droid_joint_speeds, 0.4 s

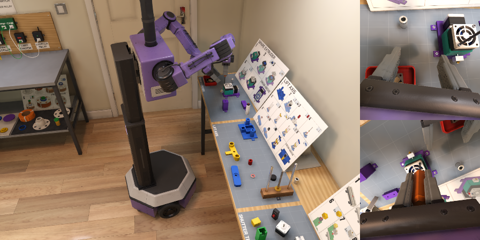R joints 112 2 60 76 96 83 -115, 510 44 153, -1 0 -100, 43 90 0, 20. L joints 98 52 54 126 13 53 68, 498 126 70, 62 -27 -73, -40 -92 0, 70. Torso joints 755. Base. Camera -204 -1418 1119, 20 74 -64, 95 -30 -5

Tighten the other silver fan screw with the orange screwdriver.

[0.04, -0.03, -0.06, -0.01, 0.09, -0.05, 2.20, 1.00, 0.00, 0.00, 0.00, 0.00, 0.00, 0.00, 0.00, 0.26, 0.000, 0.000, 0.000, 0.000]
